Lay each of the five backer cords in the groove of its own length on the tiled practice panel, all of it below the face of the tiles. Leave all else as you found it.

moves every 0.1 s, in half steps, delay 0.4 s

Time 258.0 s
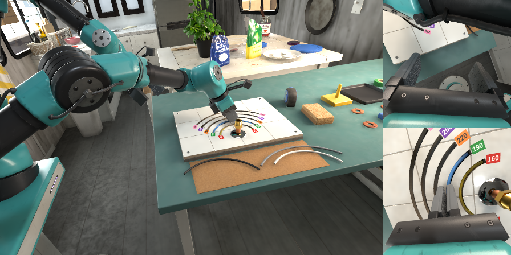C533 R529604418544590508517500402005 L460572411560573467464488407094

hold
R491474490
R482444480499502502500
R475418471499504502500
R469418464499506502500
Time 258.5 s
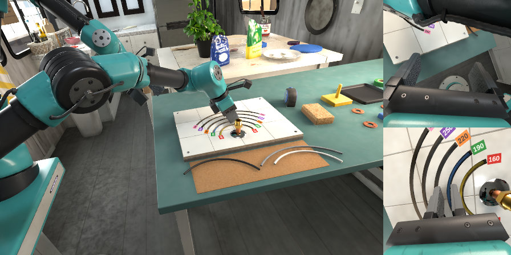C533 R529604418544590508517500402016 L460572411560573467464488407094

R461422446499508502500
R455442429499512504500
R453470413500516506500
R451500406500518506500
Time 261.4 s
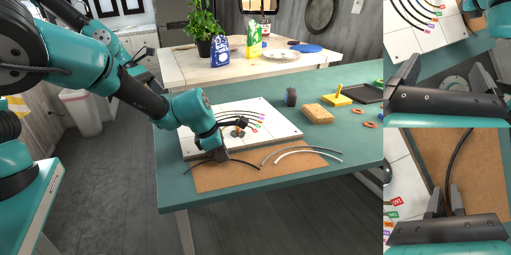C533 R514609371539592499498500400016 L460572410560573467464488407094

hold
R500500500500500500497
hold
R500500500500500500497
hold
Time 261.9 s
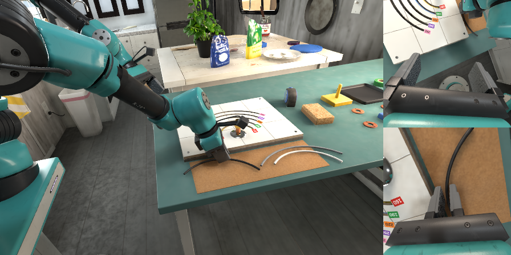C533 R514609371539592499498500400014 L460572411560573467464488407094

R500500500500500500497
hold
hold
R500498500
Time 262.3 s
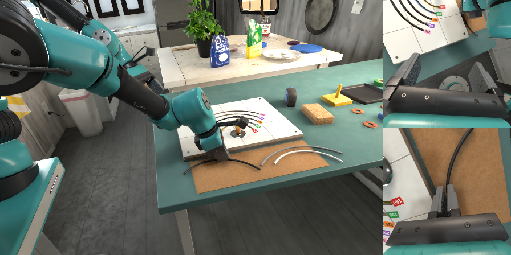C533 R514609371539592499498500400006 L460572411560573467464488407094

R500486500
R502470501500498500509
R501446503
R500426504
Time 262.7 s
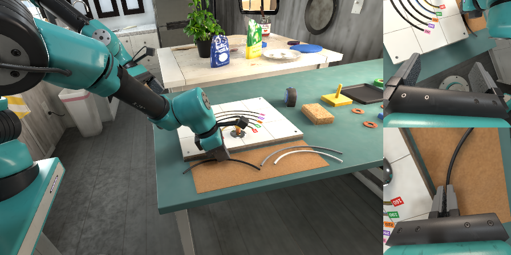C533 R514609371539592499498500400005 L460572411560573467464488407094

R502408505
R504402506
R502398505500498500500
R502398507
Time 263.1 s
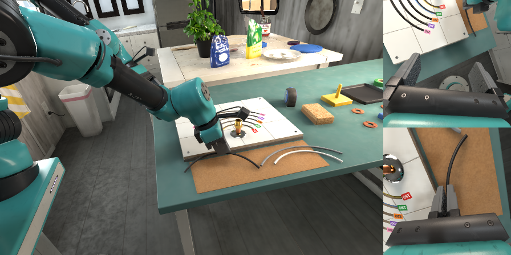C533 R514601371539592500499500400005 L460572411560573467464488407094

R506400513500498500500
R508408524
R515422544500496500500
R520446564500492500500
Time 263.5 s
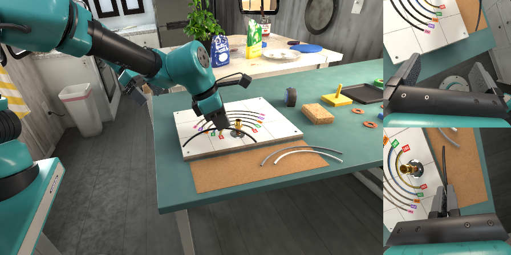C533 R515578372539592500500500400005 L460572411560573467464488407094

R526472581498490499500
R532490594498488499500
R533506597500488500500
R532516594501488498500
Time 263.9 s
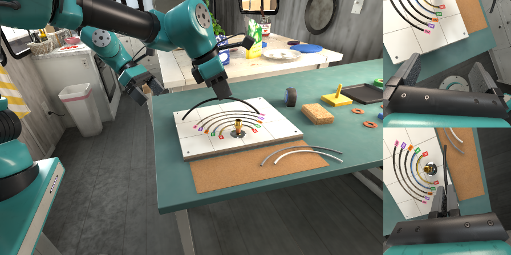C533 R517560380539592501503500400005 L460572411560573467464488407094

R528532582501490498500
R524548570500492500500
R518562552
R513574539
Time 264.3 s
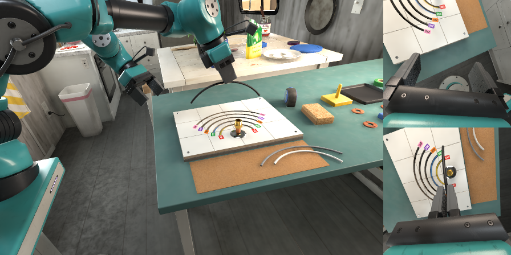C533 R523558400538592504512500401005 L460572411560573467464488407094

R509572527501498498500
R505566519
R504546512
R503530508
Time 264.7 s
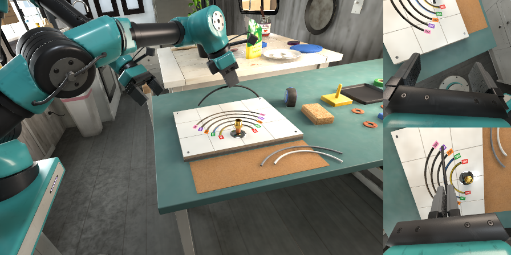C533 R528570413538592506516499401005 L460572411560573467464488407094

R501514503
hold
R500498500
hold
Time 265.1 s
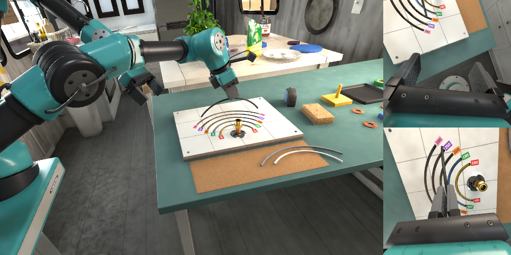C533 R529581417539592506517500401005 L460572411560573467464488407094

R500500500500500500509
R500512500
R498530499
R498538499
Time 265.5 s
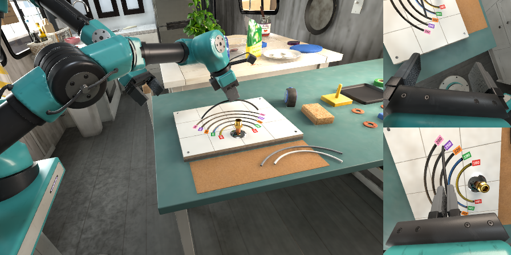C533 R529583418539592506517500401005 L460572411560573467464488407094

R501528498
R501520503502498501500
R499516508
R495516517500500500500
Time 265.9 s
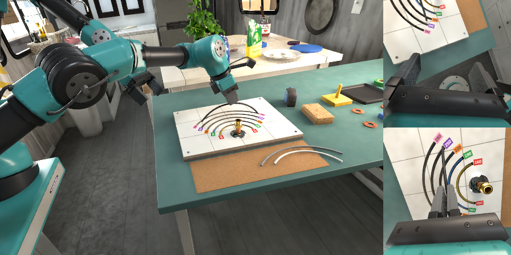C533 R529587418539592506517500401005 L460572410560573467464488407094

R494516528
R493518534
R496522533
R495526530
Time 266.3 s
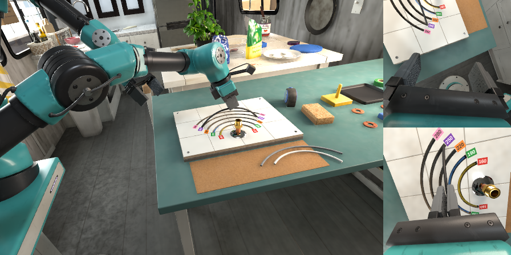C533 R529592419538592507518500402005 L460572410560573467464488407094

R494530526
R496528520
R498528516
R497522512
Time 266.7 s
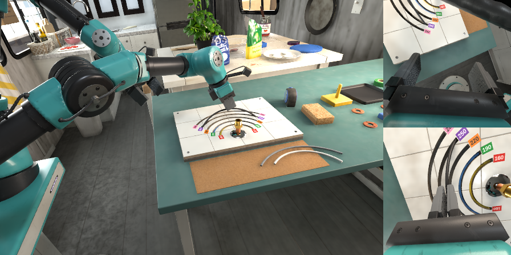C533 R528595425538592507518500402005 L460572411560573467464488407094

R499520508
R501512503
R500506500500500500511
hold
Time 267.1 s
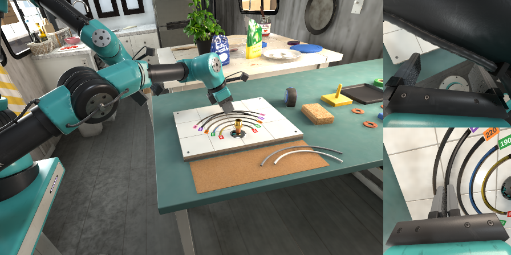C533 R527602430538592507518500402005 L460572411560573467464488407094

hold
hold
hold
hold
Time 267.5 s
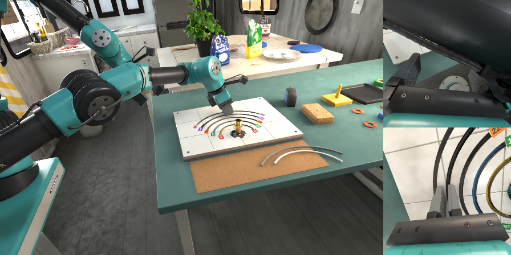C533 R527604431538592507518500402013 L460572411560573467464488407094

R499478491501502498500 L486500518
R500452483500504496500 L472500538
R502426473500504494500 L460498557
R504422463500504494500 L454500568
R517420451500508489500 L448500572
R532436441501510487500 L451502569
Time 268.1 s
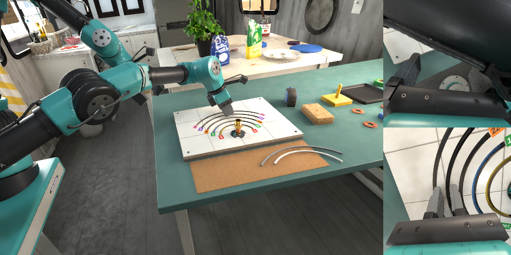C533 R527603430539592507517500401016 L459572412560573467464488407094

R548456433500512483500 L459500555
R560476429499514480500 L472500538
R567494427499516480500 L486502520
R567498427502514479500
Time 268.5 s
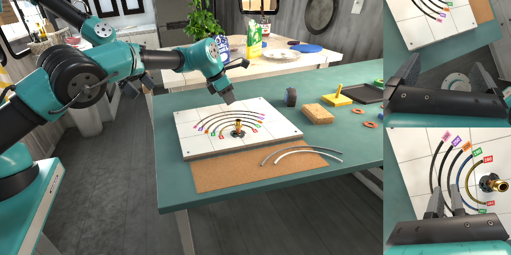C533 R528587422545589505513499401016 L449572426560573467464488407094

R565508427501512481500
R563516428501512481500
R559528431501512486500
R552532434502508490500
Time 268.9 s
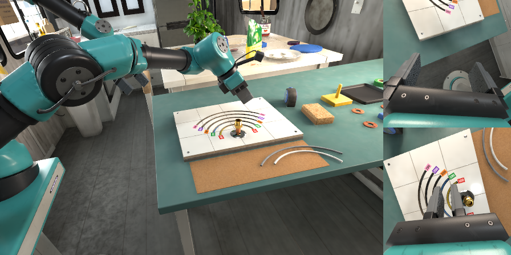C533 R541580407557582500502498400016 L443572435560573467464488407094

R540532447500504494500
R527522463500502496500
R513512484500502496500
R504502495
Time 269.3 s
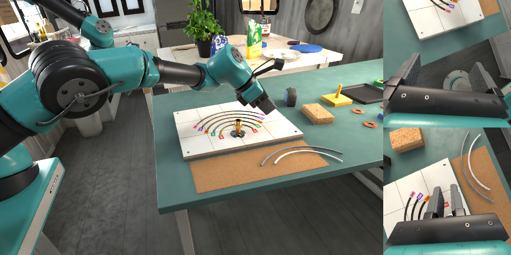C533 R554583391567574495493500400016 L443572435560573467464488407094

R500500500500500500500
hold
hold
R518514488499498502500
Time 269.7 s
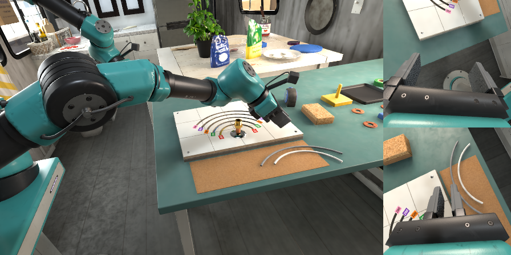C533 R561589383570571493490500400016 L443572435560573467464488407094

R535528475500496504500
R551542464502496505500
R555546464500494504500
R547546467500494504500
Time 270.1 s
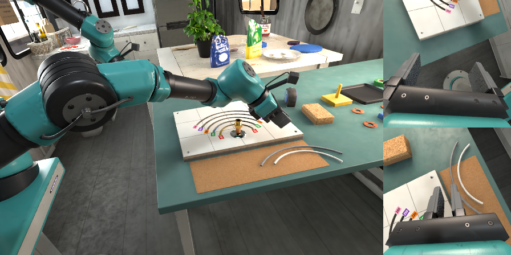C533 R561589382570571493490500400016 L443572435560573467464488407094

R531534482
R519530490499500502500
R510534495
R504530500
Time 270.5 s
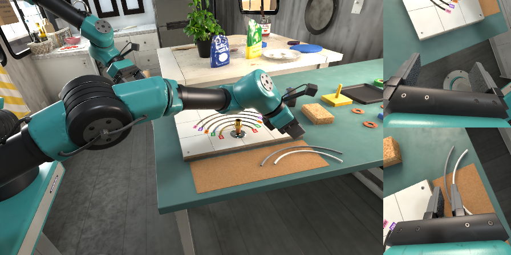C533 R571597375567574496494500400016 L443572435560573467464488407094

R504526500
R502518501
hold
hold
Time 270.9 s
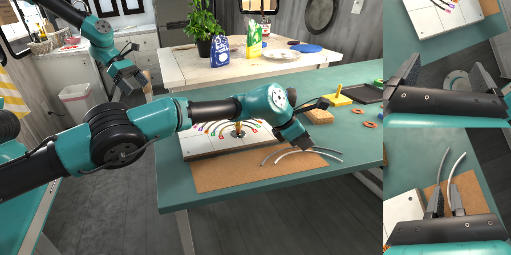C533 R576605373566575497495500400016 L443572435560573467464488407094

R500500500500500500497
hold
hold
R500500500500500500497
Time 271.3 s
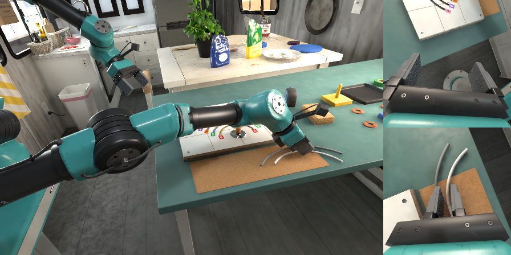C533 R576608373566575497495500400016 L443572435560573467464488407094

hold
R500500500500500500497
hold
R500500500500500500497
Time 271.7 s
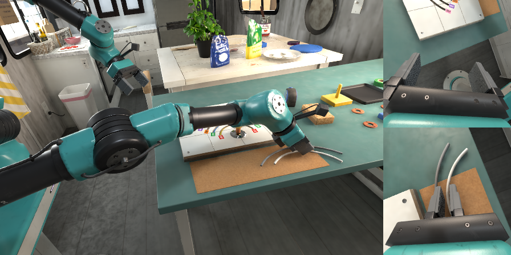C533 R576608373566575497495500400013 L443572435560573467464488407094

R500498500
R498488499
R496472500500498500509
R489450502
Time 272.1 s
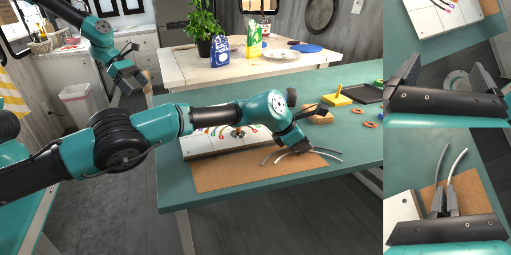C533 R576608373566575497495500400006 L443572435560573467464488407094

R482430502500498500500
R478414502
R474410505500498500500
R466414515500496500500
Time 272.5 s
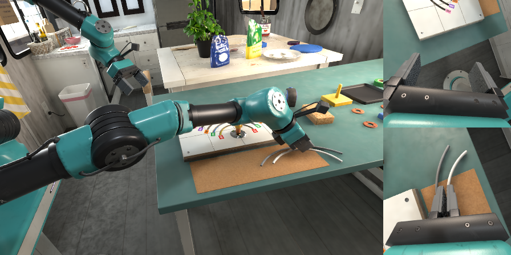C533 R576605373566575497496500400005 L443572435560573467464488407094

R457424528500494500500
R446450543500492500500
R436468559500490500500
R433486566499490502500
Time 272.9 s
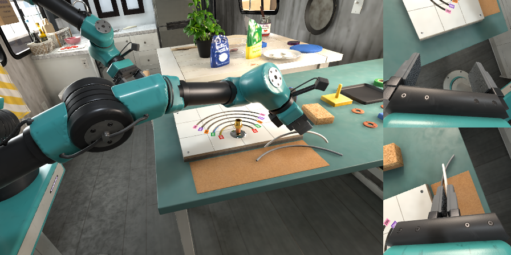C533 R571588373566575498497500400005 L443572435560573467464488407094

R431498572499488502500
R430506574502488501500
R432506570502488501500
R435514567500488500500
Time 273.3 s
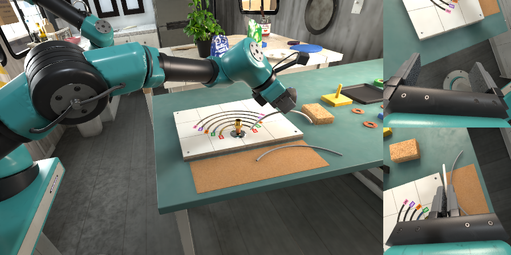C533 R560576382567575502503500400005 L443572435560573467464488407094

R439518562500490500500
R448524551
R454526542500496500500
R469524529
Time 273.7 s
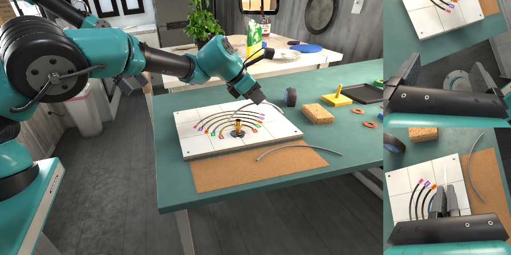C533 R544576398566575508512500401005 L443572435560573467464488407094

R480516518
R491510507499498502500
hold
hold
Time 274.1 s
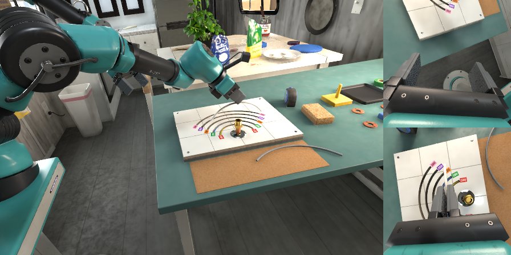C533 R532581410566575511516500401005 L443572435560573467464488407094

hold
R500518500500500500509
R500536500
R500536500
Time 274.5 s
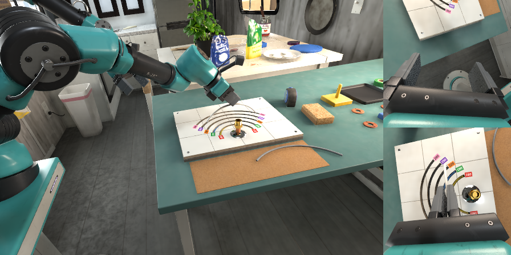C533 R530583412565575511518500402005 L443572435560573467464488407094

R500522500
R500518504
R499516508
R497514518
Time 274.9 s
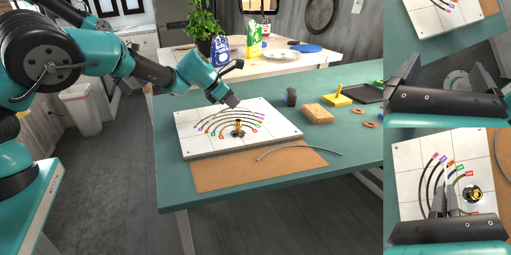C533 R530587412565575511518500402005 L443572435560573467464488407094

R495512528
R494518532
R494522532
R495526528
